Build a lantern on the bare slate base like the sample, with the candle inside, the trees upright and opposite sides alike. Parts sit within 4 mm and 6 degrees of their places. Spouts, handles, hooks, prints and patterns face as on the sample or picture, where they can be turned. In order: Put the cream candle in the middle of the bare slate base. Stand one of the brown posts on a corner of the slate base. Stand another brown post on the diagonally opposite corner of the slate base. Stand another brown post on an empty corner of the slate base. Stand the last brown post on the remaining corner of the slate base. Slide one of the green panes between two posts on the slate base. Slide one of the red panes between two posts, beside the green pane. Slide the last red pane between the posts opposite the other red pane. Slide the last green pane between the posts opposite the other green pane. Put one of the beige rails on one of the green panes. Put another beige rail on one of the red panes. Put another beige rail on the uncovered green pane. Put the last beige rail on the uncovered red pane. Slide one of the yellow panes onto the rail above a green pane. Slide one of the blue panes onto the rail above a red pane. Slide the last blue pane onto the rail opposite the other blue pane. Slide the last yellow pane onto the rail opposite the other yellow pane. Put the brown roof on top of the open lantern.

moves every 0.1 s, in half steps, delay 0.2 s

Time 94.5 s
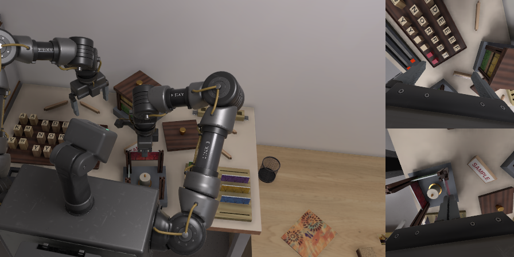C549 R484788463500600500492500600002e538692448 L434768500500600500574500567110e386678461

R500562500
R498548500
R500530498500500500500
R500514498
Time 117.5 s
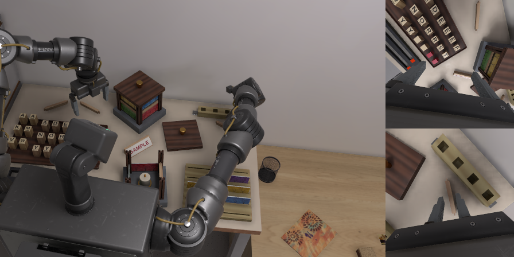C549 R564810528472594519556500583028e560732452 L434768500500600500574500567110e386678461

R500532502
R500520500
R500506500
hold
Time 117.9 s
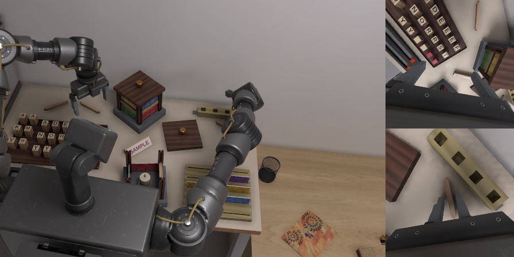C549 R564817528472594519555500583028e559737452 L434768500500600500574500567110e386678461

R500500498500500500472
hold
R500500500
hold
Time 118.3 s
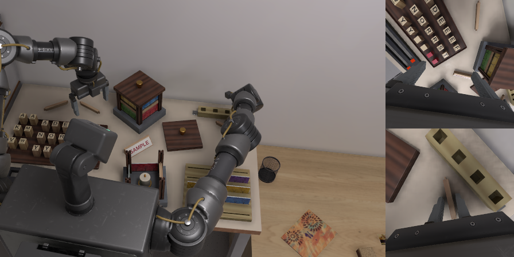C549 R564817528472594519555500583017e559737452 L434767500500600500574500567110e386678461

R498496500
R493482494500498500500
R485466486500496500500
R464458469500492500500
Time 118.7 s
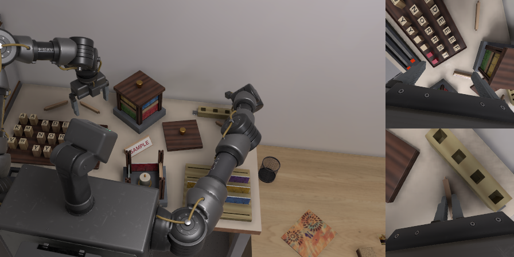C549 R564817528472594519555500583011e560735452 L434768500500600500574500567110e386678461

R443458454500486500500
R427456442500482502500
R420456437498480502500e544454461
R421456435498480502500
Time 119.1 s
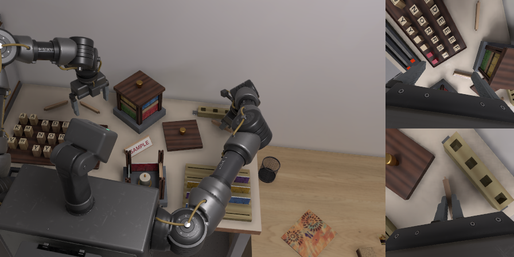C549 R556809521471594517549499587011e569723445 L434768500500600500574500567110e386678461

R421456435498480502500
R419456434498480502500
R417456434500480502500
R419456434500482502500
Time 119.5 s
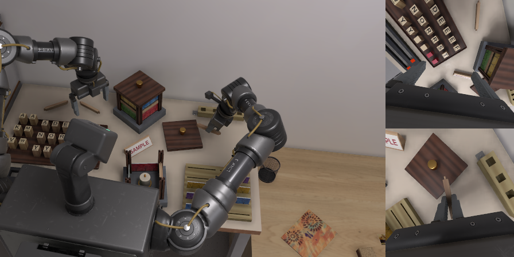C549 R539800508468594512537500593011e576715439 L434768500500600500574500567110e386678461

R420456437497482503500
R420456437497480503500
R420458437499480504500
R418458436500480502500
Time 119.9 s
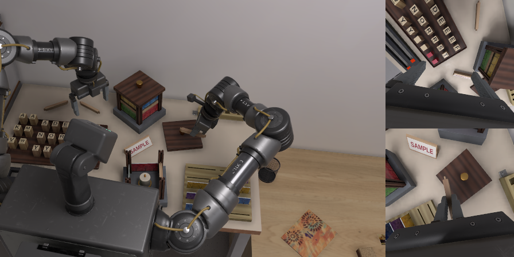C549 R523791494466594508524501597011e577709435 L434767499500600500574500567110e386678461

R420458437499482504500
R420456437499482504500e484466498
R421456435499480504500
R421456435499480504500
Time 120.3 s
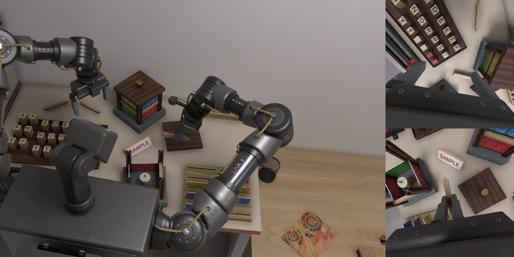C549 R506782481463593504511500599011e575703434 L434767500500600500574500567110e386678461

R422460439499482504500
R429474445501484504500
R441492454501486504500
R464514469500490502500
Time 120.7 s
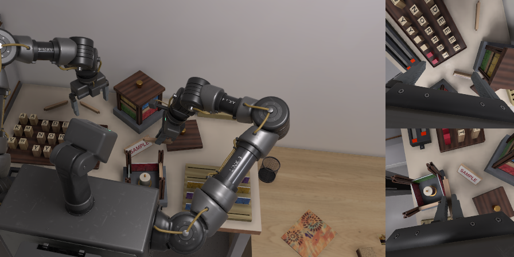C549 R490773468461592499497500600011e570698436 L434768500500600500574500567110e386678461

R483528486
R495522497
hold
hold
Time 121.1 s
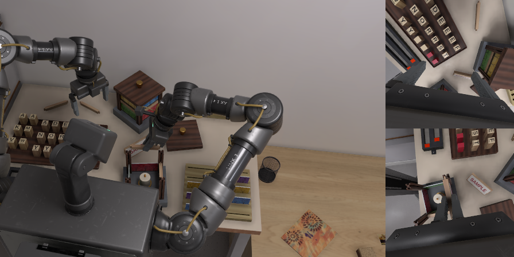C549 R484777463461592497492500600011e567700439 L434768500500600500574500567110e386678461

R500500498
hold
hold
hold
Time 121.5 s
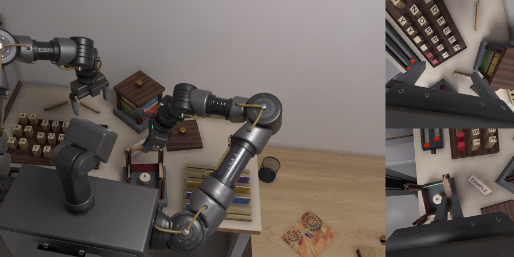C549 R484777462461592497492500600011e567700439 L434767499500600500574500567110e386677461

R502500502
R502500500
hold
hold
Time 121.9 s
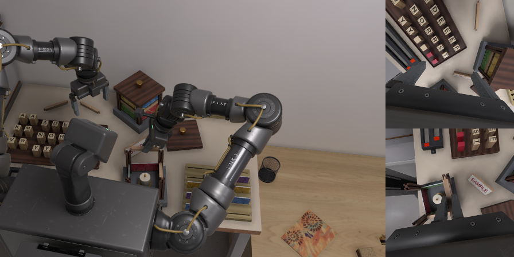C549 R484777463461592497492500600011e567700439 L434768500500600500574500567110e385678461

hold
R498508500
R498514500
R498516500
R500512500
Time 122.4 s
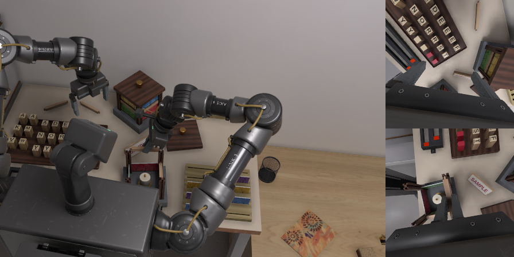C549 R484779463461592497492500600011e567701439 L434767500500600500574500567110e385678461

R500514498501498496500
R500520498501500494500
R500534500500500492500e480502514
R500546500500500492500
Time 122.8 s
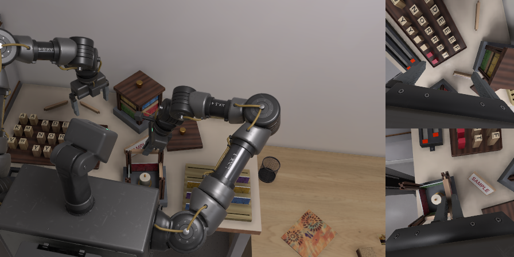C549 R484782462463593497491500600011e566702441 L434767500500600500574500567110e386677461

R500554500
R500558500
R502548500
R502532500
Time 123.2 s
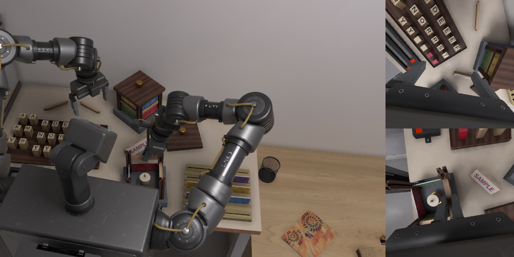C549 R484793462466594497491500600011e563707444 L434768500500600500574500567110e386678461

R500514500
hold
hold
hold
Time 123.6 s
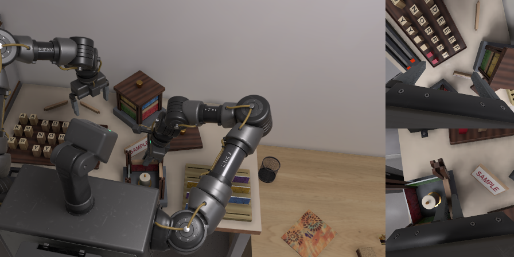C549 R484796463466594497491500600011e563710446 L434767499500600500574500567110e386678461

R500504498500500500517
hold
hold
hold
hold
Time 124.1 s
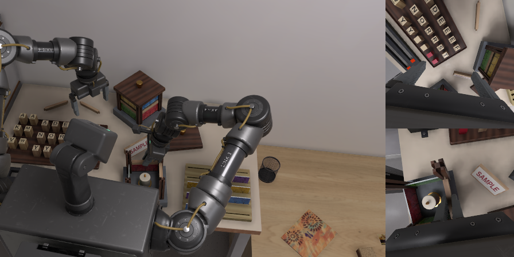C549 R484797462466594497491500600019e563710446 L434767499500600500574500567110e386678461

hold
R500494500
R500478500500500498500
R505456497
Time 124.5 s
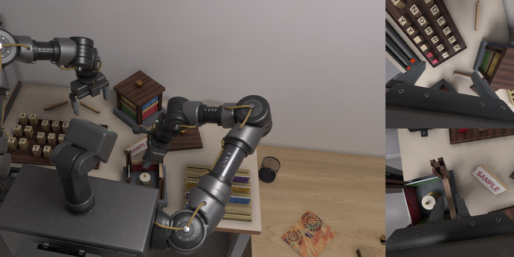C549 R484797462466594497491500600028e563710446 L434768500500600500574500567110e386678461

R513432489500500492500
R527416482501500486500
R542410471501500476500e487404456
R556412462503500468500
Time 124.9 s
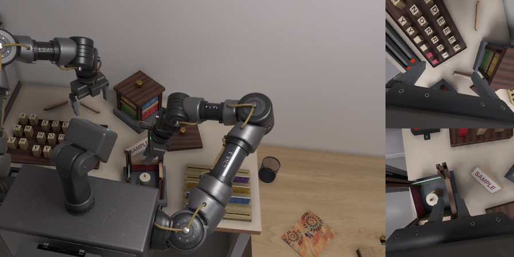C549 R486787461470595497491500600028e563700441 L434768500500600500574500567110e386678461

R560420460502500466500
R556434463501500467500
R543468473501500476500
R529496482500498484500
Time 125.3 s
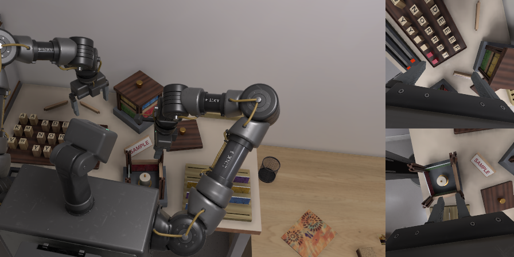C549 R497769454490599500491500600028e560681431 L434767499500600500574500567110e386678461

R514508491
hold
hold
hold
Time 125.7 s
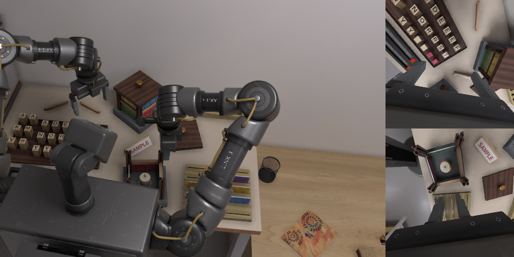C549 R502767451500600500491500600028e559679430 L434768500500600500574500567110e386678461

hold
hold
hold
hold
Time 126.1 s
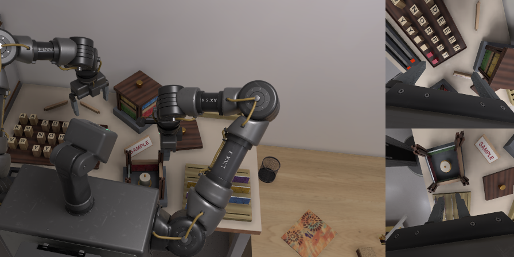C549 R502768451500600500491500600028e558679430 L434768500500600500574500567110e386678461

hold
B500500499
B498500489
B494500472
B491500454
R506498493502502500500 L507496495 B489501444
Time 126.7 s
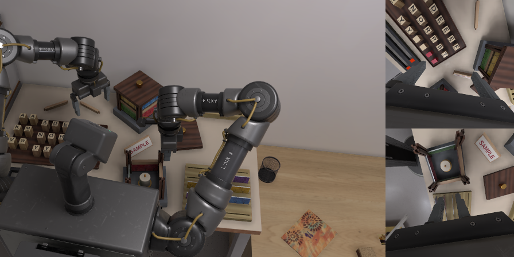C549 R504768448500600499494501600028e561679425 L438768500501600499576500565110e389678462

B489501444
L503500497 B491500455
L496502501 B494500472
R492500506 L493502505500500500500
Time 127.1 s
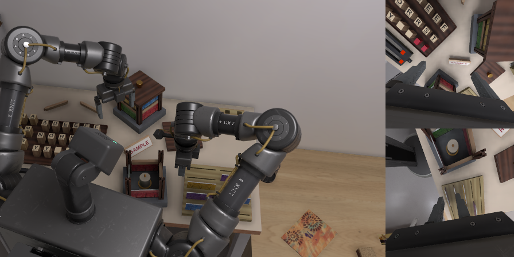C549 R518767433500600501511499599028e569679402 L461767494500600500585500552110e405678466

L492502506
hold
hold
hold
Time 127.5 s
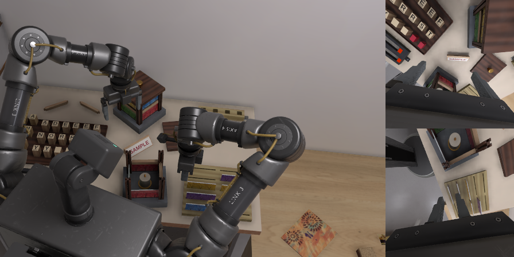C549 R518767432500600500512500599028e569679399 L461768494500600500586500551110e407677467

R500500498
hold
hold
hold
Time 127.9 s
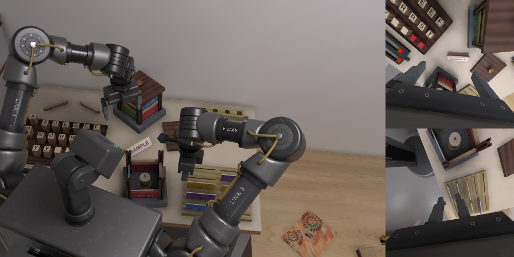C549 R518768432500600500512500599028e569679400 L462767494500600500586500551110e407677466

hold
R520500501 L488506506500492500460
R542500504 L474512517500484500460e478518517
R568500507 L459522528500476500460e463530528
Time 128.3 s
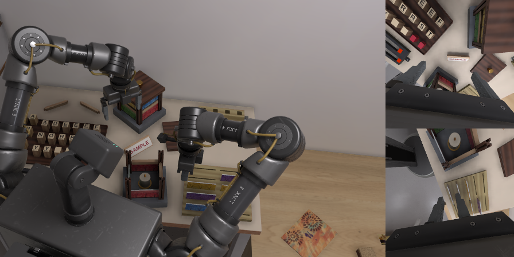C549 R519768432500600500512500599028e570679399 L461768494500600500585500552110e406678467

R582500510 L449528535500470500460e458534531
R590500510 L440532540500464500460e449542534
R585500507 L437532541500462500460e452542530
R567498505 L435532541500460500468e453538524
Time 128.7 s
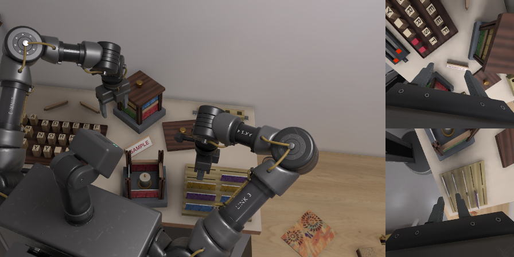C549 R535768434499600500512500599028e579682392 L451773501500600500573500569060e397685473

R548498505 L433532542500460500500
R524500503 L435534543500462500500
L435534543500462502500
R500500500 L435534543502460502500
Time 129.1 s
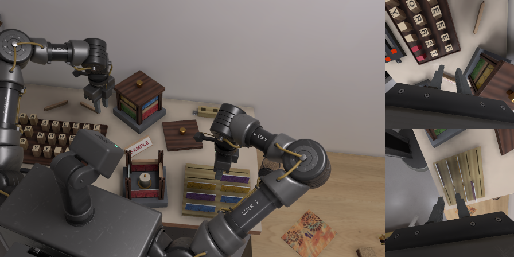C549 R546768435500600500512500599028e584685387 L438780510500600499551500586028e387692477

L435532543502460500500
L437532541500462500500
L437532541500462500500
L437534543500462500500
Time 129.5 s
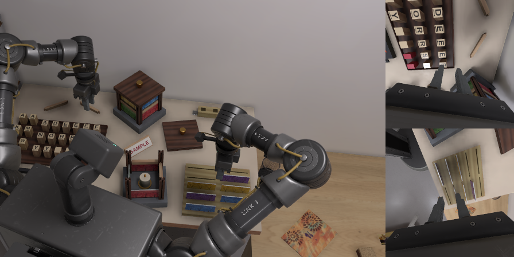C549 R546768435500600500512500599028e584684387 L424787519500600499525501597028e380698479

L437534543502462500500
L435534543502462500500
L435532543502460500500e475544511
L435532543500460500500e481542510
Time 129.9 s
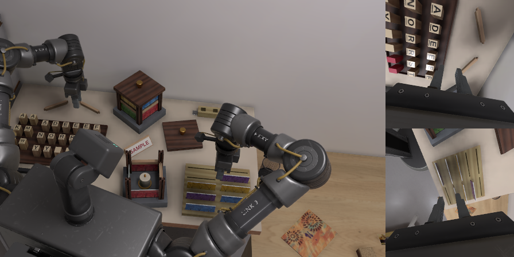C549 R546768435500600500512500599028e584684387 L411794527500600500497500600028e374705481

L435534543500460500500
L437532543500462500500
L437534541502462502500
L442532538502464502500
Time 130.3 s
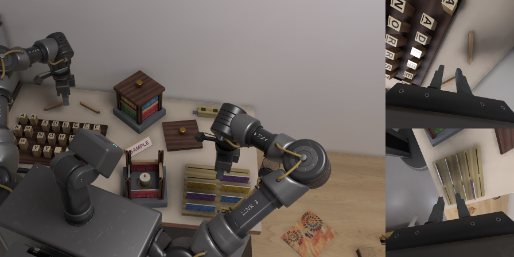C549 R546768435500600500512500599028e584684387 L397801536500600499469501595028e371714483

L449532534500468500500
L464532525500478500500
L478534514502488500500
L493522505
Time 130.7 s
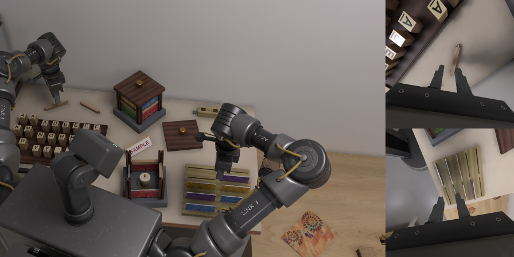C549 R546768435500600500512500599028e584684387 L387808543500600499449501586028e373721485

L498508502
L500500500500500500500
hold
hold
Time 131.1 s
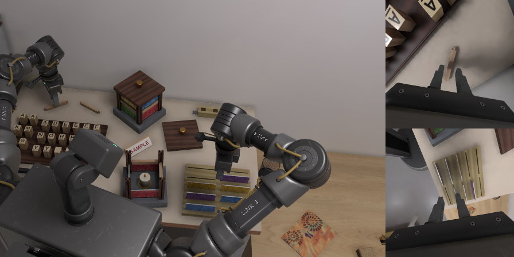C549 R546768435500600500512500599028e583684387 L386811544500600500447500585028e373723485

L500514500
L500528500
L500536500e499530504
L500532500e497534503
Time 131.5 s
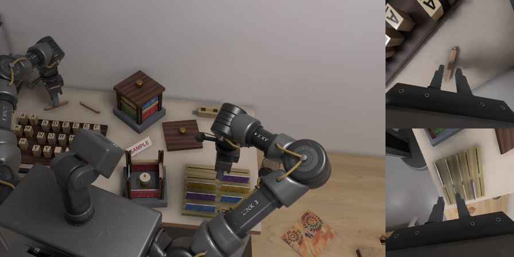C549 R546768435500600500512500599028e584684387 L386814544500600499447500585028e373725486

L500520500
hold
L500500500502500500500
L500498498502500500472
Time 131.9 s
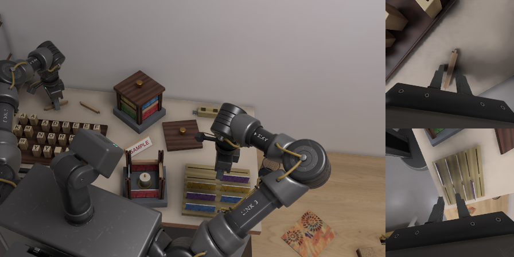C549 R546768435500600500512500599028e583684387 L386818544500600499447500585028e373729486

hold
L500500500
hold
L500498500
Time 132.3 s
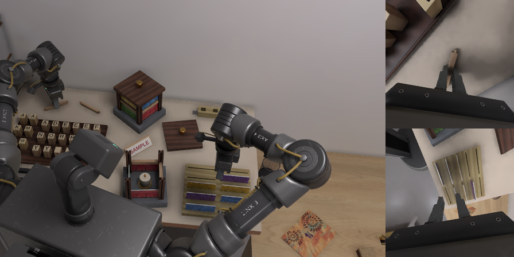C549 R546768435500600500512500599028e583684387 L386818544500600500447500585011e372729486

L502480500
L505456497
L512430491500496500500
L523416479500492500500
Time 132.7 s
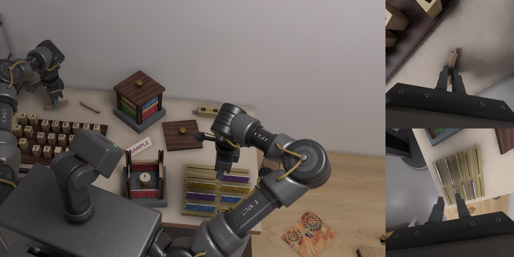C549 R546768435500600500512500599028e583684387 L386814544500600500447500585011e372727486

L545422463500484500500
L565438447500478500500e483450484
L578458436500474500500e491450486
L584468427500472500500e497456487
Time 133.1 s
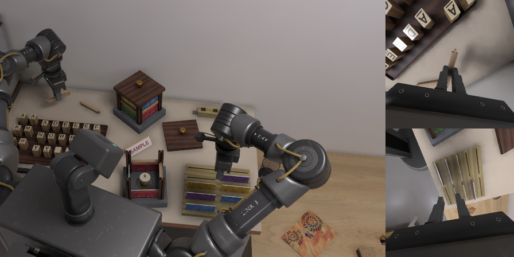C549 R546768435500600500512500599028e583685387 L395799537500600501438499579011e368716483

L585474425500470500500e505460489
L583476423500470498500e512466492
L579478422500472498500e515472495
L578478419500472498500e524470495
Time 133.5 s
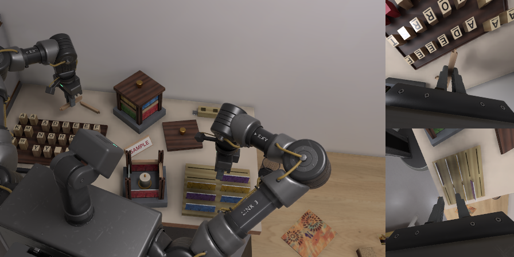C549 R546768435500600500512500599028e583684387 L412793522499600502423498564011e369707481

L578478419500472498500e532462493
L579478415500472498500
L575476413500472500500
L573478414500474500500e551464493
